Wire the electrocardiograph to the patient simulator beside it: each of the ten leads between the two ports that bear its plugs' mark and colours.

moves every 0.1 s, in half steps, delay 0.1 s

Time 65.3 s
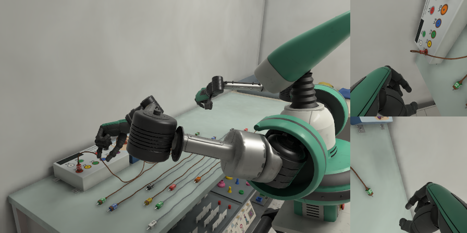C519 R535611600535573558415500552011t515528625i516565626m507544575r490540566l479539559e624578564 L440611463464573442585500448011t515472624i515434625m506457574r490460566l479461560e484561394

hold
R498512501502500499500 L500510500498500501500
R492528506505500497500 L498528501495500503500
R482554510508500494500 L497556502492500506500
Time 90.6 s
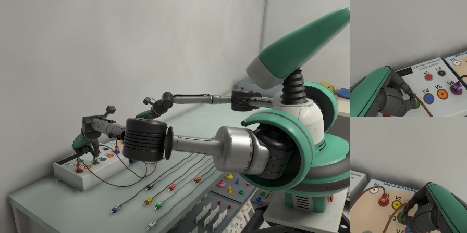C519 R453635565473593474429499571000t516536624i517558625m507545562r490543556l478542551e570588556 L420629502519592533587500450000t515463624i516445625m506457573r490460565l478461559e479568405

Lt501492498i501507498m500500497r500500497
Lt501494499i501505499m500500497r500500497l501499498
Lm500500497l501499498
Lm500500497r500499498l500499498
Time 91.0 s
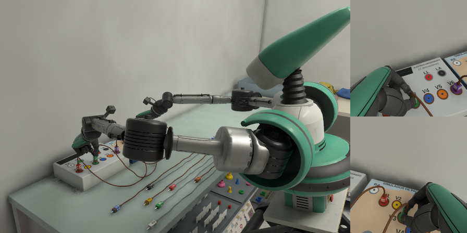C519 R453635565473593474429499571000t516536624i517558625m507545562r490543556l478542551e570588556 L420628502519592533587500450000t515463624i516445626m506457569r490460561l479460556e479568405

Lt501492498i501507498r500499498l500500498
Lt501490497i501509497m500500497r500499498l500500498
L498502501i502510497m500500497r500499497l500499498
L498504501t501490497l500499498
L500506503m500499498r500499498l500499498
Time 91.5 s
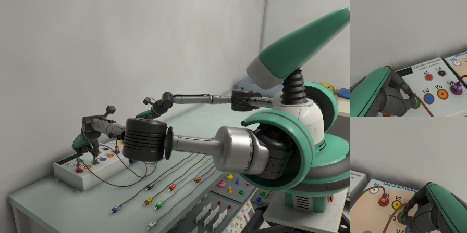C519 R453635565473593474429499571000t516536624i517558625m507545562r490543556l478542551e570588556 L420628502519592533587500450000t515462625i517446626m507457566r490459558l478459553e479568405

L500510503t501488497i501511496m500499498r500499498
L498512501t501486496i501513495
L497518500t501484495i501515494m500499499
L497522500t502482493i503518493
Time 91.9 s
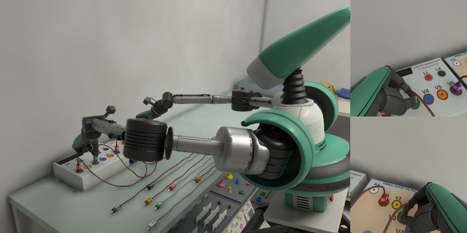C519 R453635565473593474429499571000t516536624i517558625m507545562r490543556l478542551e570588556 L420629503518592534587501450000t515462625i516446626m507455563r490458556l478458551e479568405

L499526498t502480492i504520492
L499532498t502478491i503522490
L500534500i498522490l500500499
L499540498
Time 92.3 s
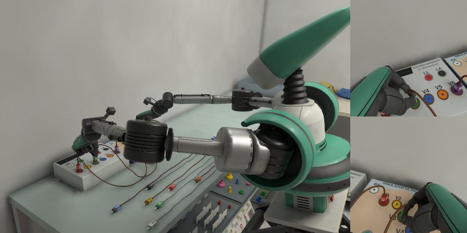C519 R454635565473593474429499571000t516536624i517558625m507545562r490543556l478542551e569588556 L420629503518592535587502451000t516461624i516445626m506455563r490458556l478458551e479569405

L500540497
hold
hold
Rt505533483i507465480
Rt505534483
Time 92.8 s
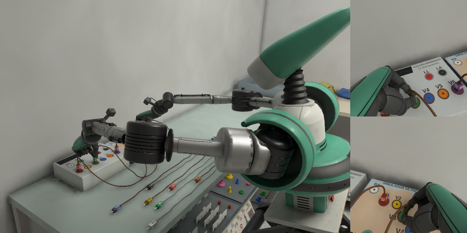C519 R454635565473593474429499571000t516536624i517558625m507545562r490543556l478542551e569588556 L420630502518592535587502451000t516461624i517446626m506455563r490457556l478458551e479570405

R496512501i507464479
Ri507465480
R497516500
R497520500
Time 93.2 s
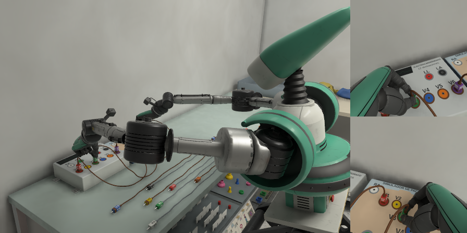C519 R454635565473593474429499571000t516536624i516557625m507545562r490543556l478542551e570588556 L420630502518592535587502451000t516461624i517446626m506455563r490457556l478458551e479570405

R498526501
R498530501
R498532501
R497534500
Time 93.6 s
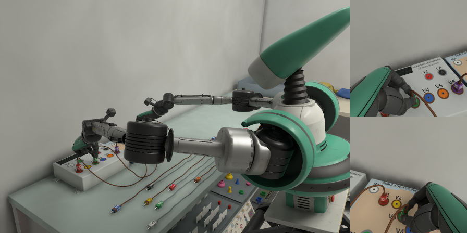C519 R454635565472592474429498571000t516536624i516557625m507545562r490543556l478542551e570589556 L420630502518592535587502451000t516461624i517446626m506455563r490457556l478458551e479570405

R497534500t504535482
hold
hold
R498516501 L498520501e499496508
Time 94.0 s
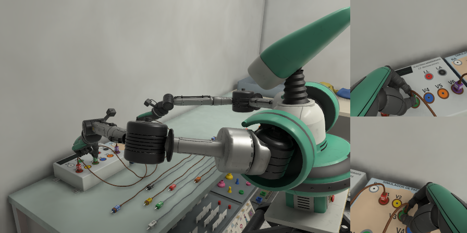C519 R454636565472592474429498571000t517537624i516558625m507545562r490543556l478542551e570589556 L420630502518592535587502451000t516461624i517446626m506455563r490457556l478458551e479570405

R497508500t502527488i505472487 L498510501t501479492
R497506500t500510497i501490497 L500508503t500487495i501514494m500501502r500500502l501500501
R500504500t500499500i500501500 Lt500500498i500500498m500500506r500501503l501501503
R500506500i500501500 L500508500t499509499i498490499m500503509r500502508l501502507
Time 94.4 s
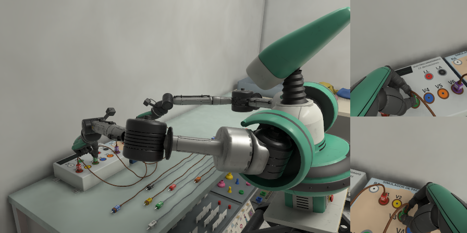C519 R454636565473593474429499571001t516536624i516559626m507545562r490543556l478542551e570589556 L420630502518592534587501450000t515462624i516445626m507456565r490458558l478459552e479568405

Rt500498500i500501500 Lt500511500i499488500m500503506r500501505l500502505
Rt500498500i500501500 Lt500511501i498488500m500501504
Rt500494500i500505500m500500502r500499501l500499501 L500500500t500506501i499494500m500500502r500500502l500500502
Rt499493499i499506499r500499502 Lt500501500i499499500
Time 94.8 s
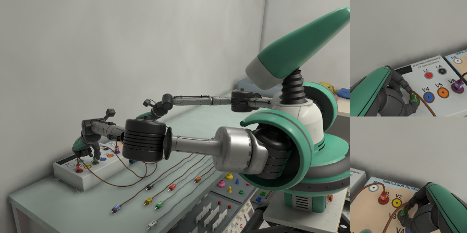C519 R453637565474593474429500571006t516532624i516561626m507545563r490543556l478542551e570589556 L420631502519592533587500450013t515473624i515433625m507457572r490459563l478461557e479568405

Rt499495500i499504500m500499507r500498506l500499504 Lt500499500i500501500m500499502r500500502
Rt499498500m499498508r500499504l501497505 Li500502500r500500502l501500501
Rm499499507l501498506
R500500500t500501500m499501504r500498503e500492500 Lr500501501l500500501
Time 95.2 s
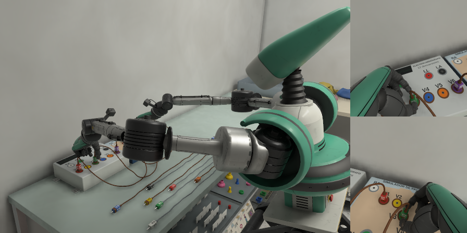C519 R453637565474593474429500571012t515528624i515566626m506543571r490541561l479539556e570589556 L420631502519592533587500450012t515472624i515434625m507457574r490459566l479461559e479568405

R500498500m500500502r500498503l500501503
Rm500500502r500499503l500500502 L500498500
R502498499r500500502 L500496500
R503490500m500500502 L500488497
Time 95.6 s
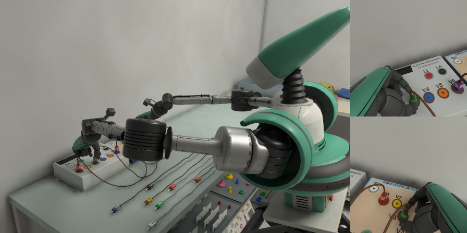C519 R453636565474593474429499570011t515528624i515566626m506544573r490539564l479539559e570588556 L420631502519592533587500450011t515472624i515435625m507457574r490460566l478460559e479568406

R505474504m500500501r500501502 L498474494
R510450508 L496450488
R521430509503500498500 L500432483497502502500
R552428512512498489500 L515432470487502509500
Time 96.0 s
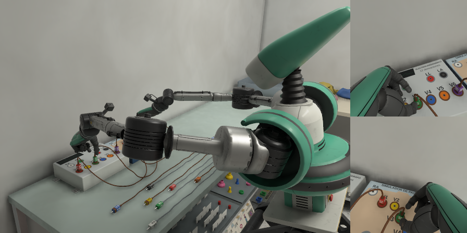C519 R455627566474593475429499571011t515528624i515566626m506543574r490540566l479539559e572584558 L419622500518593532587500450011t515472624i515435625m507457574r490460566l478460559e480565403

R588442514521494481500 L532448455474502516500
R615460515530492474500e574458543 L550468446465504520500e522444462
R628474513534492469500e579458540 L558484440458504524500e520456459
R633480512538490466500 L561494438457504525500e517474459
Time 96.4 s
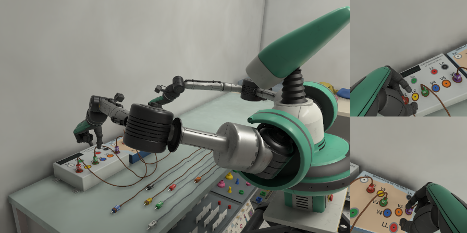C519 R477618570490599493426497567011t515528624i515566626m506543574r490540566l479539559e586576567 L427614489505599511585501448011t515472624i515435625m507457574r490460566l478460559e483555395

R635484511538490464500 L561498438457504525500e512490465
R635484511538490464500 L561496438457504525500e510496469
R636488512538492464500 L561498438455504527500e510492476
R636496517538492464500 L561508438453504528500e508490487
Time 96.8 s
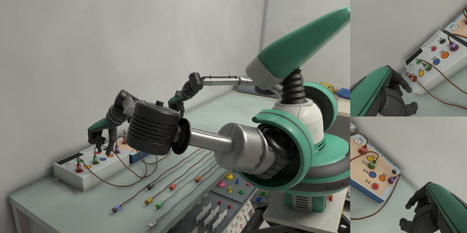C519 R505614574512597521421497561011t515528624i515566626m506543574r490540566l479539559e602570572 L439613475486597481584501445011t515472624i515435625m507457574r490460566l478460559e486554387

R631510520540492462500 L556522441453504528500e500502497
R616536529538494464500 L545546449455502527500e491514511
R595558534538496466500 L532568458457502525500e482526527
R576582539535498470500 L519588467461500525500e475542542
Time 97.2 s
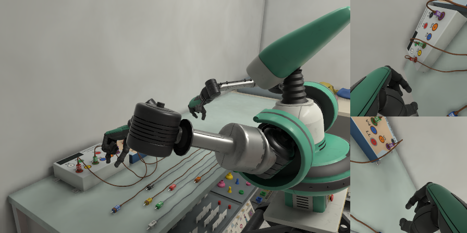C519 R530620580532582547418499557011t515528624i515566626m506543574r490540566l479539559e615571573 L448621463468583454582500443011t515472624i515435625m507457574r490460566l478460559e485556389

R561592542533498474500e510518500 L510596476464500522500e474550550
R551594542530500477500e504532502 L505598479468500520500
R545586539528500481500 L503592481472500519500
R537570528520500483500 L504572485479500515500e487550541
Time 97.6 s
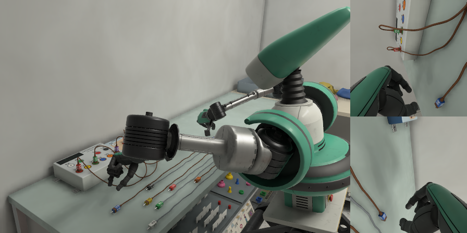C519 R542638590544564563418500557011t515528624i515566626m506543574r490540566l479539559e617578573 L449640457457564437582500443011t515472624i515435625m507457574r490460566l478460559e480565400

R523542518515500490500 L503544490485500510500e493540525
R510518508 L503522493
hold
R500500500
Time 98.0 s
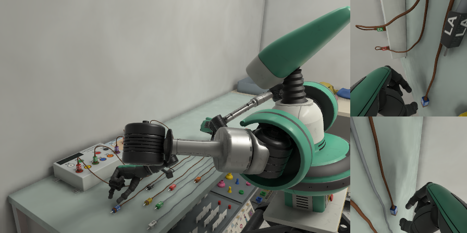C519 R545643593547557567418500557011t515528624i515566626m506543574r490540566l479539559e616579573 L449645456454558433582500443011t515472624i515435625m507457574r490460566l478460559e479571403

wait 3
L500498500
hold
L502498499
hold
hold
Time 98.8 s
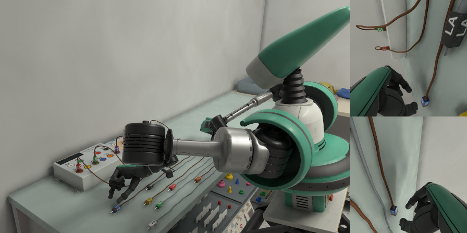C519 R545643592547557567418500557011t515528624i515566626m506543574r490540566l479539559e616579573 L449645456454558433582500443011t515472624i515435625m507457574r490460566l478460559e479570403

hold
R500508500 L505508494
R501516502 L512516489500498500500
R501524502 L514526488
R501528502 L513528491
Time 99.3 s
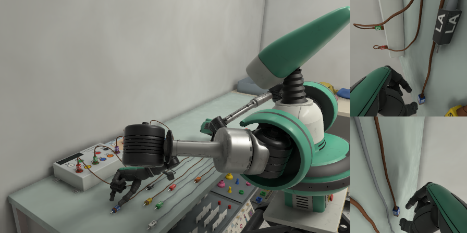C519 R545646593547557567418500557011t515528624i515566626m506543574r490540566l479539559e616580573 L451647454454558433583500444011t515472624i515435625m507457574r490460566l478460559e479571402

R502526499 L508526494
R502518499t499502500i500495499 L503518498t500497500i500502500
Rt500504500i501493499 L500508500t500495500i500504500
R500502500 L500504500
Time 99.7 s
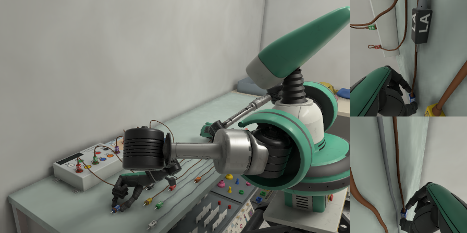C519 R545650593547557567418500557008t515530624i515562625m506543574r490540566l479539559e614582573 L452652453454558433583500444009t514470624i515436625m507457574r490460566l478460559e479574403

R500500500t500504500i500495500 Lt501495500i501504500
Rt500503500i500496500 Lt501495500i501504500
Rt500503500i500496500 Lt501495500i501505500
Rt500502499i500498499 Lt501495500i501505500
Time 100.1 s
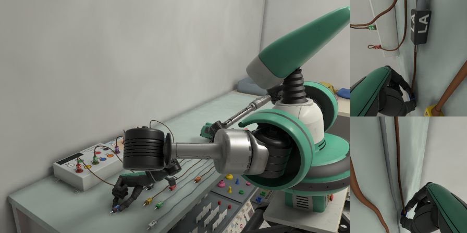C519 R545650593547557567418500557003t515533624i516558626m506543574r490540566l479539559e614582573 L452652454454558433583500444003t514465625i516439626m507457574r490460566l478460559e479574403

Rt501506498i501494498m500500498r500500498l500501499 Lt500498500i500503500
Rt501510497i502490496m500500497r500500497l501500497 L500502497t501495498i501506498m500500499
Rt501510497 Lt501491496i501510496m500500497r500500498l501500498
R500498500t501511497i502490496m500500497r500500497l501501497 L500500497t502488495i502513495r500500497
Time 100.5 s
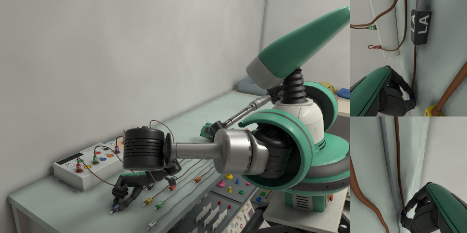C519 R545650593547557567418500557002t515534624i516557625m506544572r491540564l479539557e614582573 L452652454454558433583500444001t515464624i515440626m507456573r490460566l478460559e479574403

R499492498m500500497r499500497l501500497 L503494500i502512496m500500497l501500497
R497484495m500500497 L504486502t501489497m500500497r500500497
R494470492i501490497m500500497r500500497l500500498 L503470508t501493498i501508497m500500497r500500497l500500498
R490456490497500502500 L502454510503498498500t501496499i501505498m500500497l500500498e501474492
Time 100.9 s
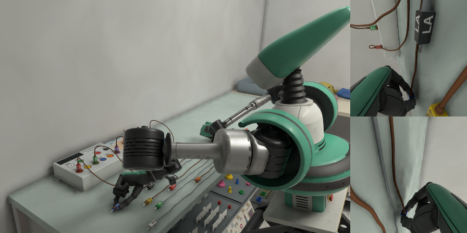C519 R545648592547557567418500557001t515534624i517557625m506544569r490540561l479539554e615582573 L452650454454558433583500444000t515464624i516441625m507456570r490460562l479460556e479574403

R474438487484500511500m500500497r500501497l500501498 L491434516516500489500i501505499m500500497r500499497l500500498e507464461
R459424483469500522500 L479422519531500478500l500499498e513466432
R446416479457500530500m500500497l500501498 L469414522543500470500t501494499e521470415
R443418481452500533500m500500497r500501498 L464414522548502467500t500495499r499499500e525480417
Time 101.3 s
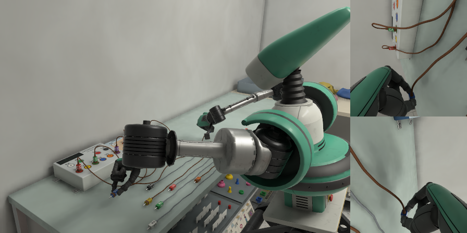C519 R537634588538575555418500557002t515534624i516557625m506544565r490541558l479540552e618577573 L449635459464575445583499444001t515465624i516440626m507456567r490459559l479460553e481567391

R441418482451500534500 L463414524550502467500t500494498e526486426
R442422484451502534500 L463418524550502467500t500495498
R444422486454502535500m500501499r499501499l500501500 L462420522549500468500
R448430485457500533500 L465428520545500471500t501494499i501507498
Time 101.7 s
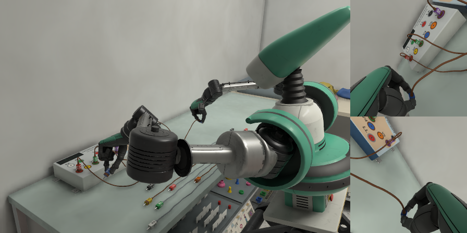C519 R524618583518595525418500557002t515534624i516557625m507544563r490542556l478541551e620572573 L442619465484596476582499443001t514464624i516440626m507456567r490459559l478459553e486565378

R460446489467500523500 L474444516534502479500t501495499i501505498
R475466493479500515500 L484464509521502485500
R489484498489500508500 L493482505511500492500
R497494500 L497494502i500505499l500500501
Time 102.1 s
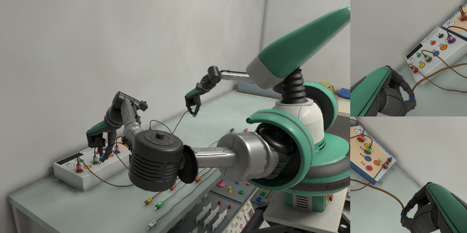C519 R517610581505600507418500557002t515534624i516557625m507545563r490542556l478542551e620571572 L439611468496600493582500443001t515465624i516440625m507456567r490459559l478459553e488565376

hold
hold
hold
hold
